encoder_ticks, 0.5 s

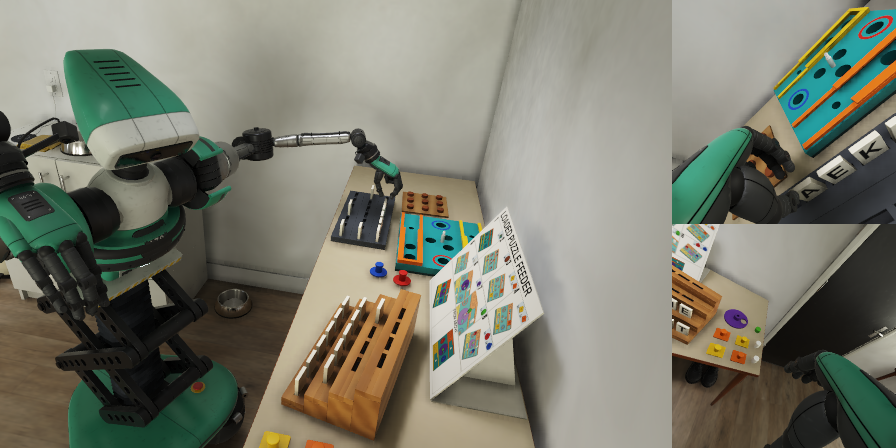R joints 32 115 25 107 113 -85 26, 438 -348 366, 0 0 -100, 100 0 0, 96, tips 15 -12 123, 21 106 124, 4 106 125, -13 107 122, -28 104 102. L joints 119 104 -95 74 88 -55 -13, 422 748 88, 3 11 -99, -94 -34 -7, 20, tips 14 -29 124, 24 -65 125, 6 -64 125, -10 -40 66, -22 -39 59. Torso joints 131. Base. Camera 972 -601 755, -42 77 -48, 86 51 7
2418,3356,2328,3265,3333,1079,2340,96,15,-12,123,21,106,124,4,106,125,-13,107,122,-28,104,102,3404,3235,970,2886,3051,1419,1895,20,14,-29,124,24,-65,125,6,-64,125,-10,-40,66,-22,-39,59,131,0,0,2048

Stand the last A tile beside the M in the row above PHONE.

2417,3356,2328,3265,3333,1079,2340,96,15,-12,123,21,106,124,4,106,125,-13,107,122,-28,104,102,3394,3239,955,2894,3055,1443,1902,19,15,-30,124,24,-63,125,6,-63,125,-10,-40,66,-21,-39,59,131,0,0,2048
